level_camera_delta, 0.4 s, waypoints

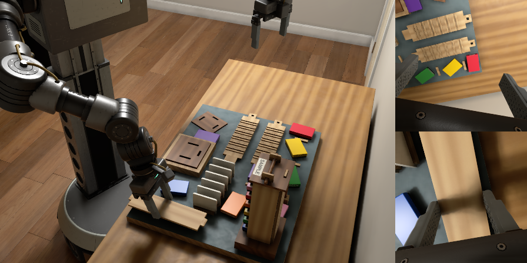R -96 877 742, 27 96 -11, -43 2 -90, 58. L 209 580 1121, 0 100 0, 76 0 65, 110. Base. Camera 1756, 0 64 77, 100 0 0

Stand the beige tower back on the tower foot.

R511468519515543467490 L499500500 B500500500
